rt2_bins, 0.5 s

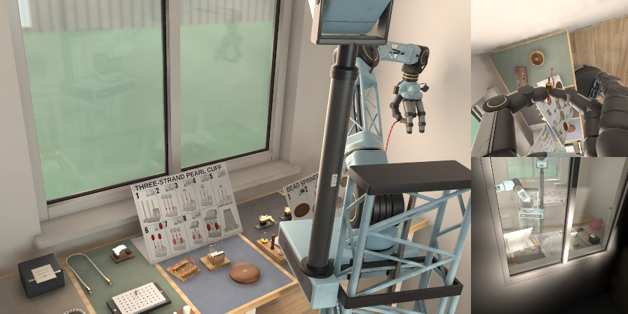R 668 -448 450, 0 1 -100, -100 -9 0, 2, tips 0 -15 158, 30 96 176, 0 11 160, -30 96 176. Camera -957 645 1054, 89 -21 -40, -21 -98 4

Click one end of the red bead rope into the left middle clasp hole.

0 195 189 164 127 126 187 255 128 128 128 128 128 128 128 128 128 128 128 128
